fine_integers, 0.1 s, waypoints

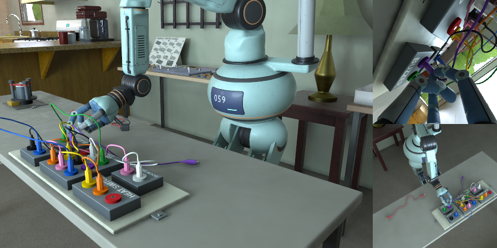R 574 -138 780, 90 0 -43, 43 14 89, 14, tips 0 28 101, 4 4 141, -12 1 145. Base. Camera 977 730 1068, -67 -68 -28, -71 70 -1
57385,-13823,78022,14080,16123,8808,1446,0,2800,10138,444,373,14149,-1187,78,14464,0,0,0

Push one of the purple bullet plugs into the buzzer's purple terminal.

57128,-13665,77128,14191,16213,8771,1584,0,2814,10193,-1332,-153,12875,603,-318,13531,-21,-8,-1
